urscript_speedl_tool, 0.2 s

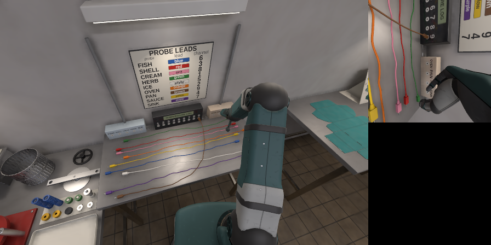R 307 704 673, 59 75 29, -56 12 82, 13, tips 15 27 124, 16 67 126, 6 43 74. Base. Head 0 48. Camera 1661, 0 74 67, 100 0 0

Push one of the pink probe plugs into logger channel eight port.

speedl(in_tool([-0.036, -0.052, 0.109, 0.07, 0.25, 0.61]), a=5)
rq_move(222)
set_thumb([0.000, 0.000, 0.000])
set_index([0.000, 0.000, 0.000])
set_middle([0.000, 0.000, 0.000])
set_base([0.000, 0.000, 0.00])
set_head([0.00, 0.00])
